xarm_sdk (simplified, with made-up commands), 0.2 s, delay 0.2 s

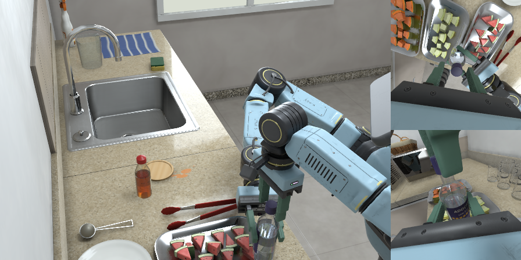R 427 -1 1119, 22 94 -25, 97 -22 3, 49. L 424 -6 1206, 0 1 -100, 15 -99 -1, 53. Camera 772 581 1841, -24 -80 -55, -96 29 0
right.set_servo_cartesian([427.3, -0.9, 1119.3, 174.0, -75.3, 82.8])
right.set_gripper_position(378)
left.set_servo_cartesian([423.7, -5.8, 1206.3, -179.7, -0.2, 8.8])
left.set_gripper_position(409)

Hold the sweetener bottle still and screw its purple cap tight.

right.set_servo_cartesian([431.3, -54.9, 1119.3, 173.3, -75.3, 81.4])
right.set_gripper_position(342)
left.set_servo_cartesian([421.9, 6.1, 1237.3, -179.0, 0.0, 8.7])
